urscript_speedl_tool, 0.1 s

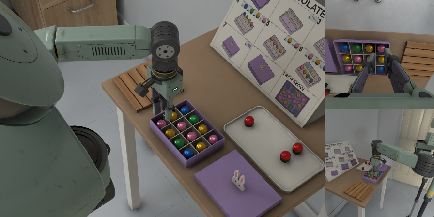R 2 970 811, 0 100 0, -61 0 80, 22. Base. Camera 1054, 0 76 64, 100 0 0

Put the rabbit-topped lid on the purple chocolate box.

speedl(in_tool([-0.003, -0.148, -0.121, -0.01, -0.01, -1.10]), a=5)
rq_move(209)
set_base([0.000, 0.000, 0.00])
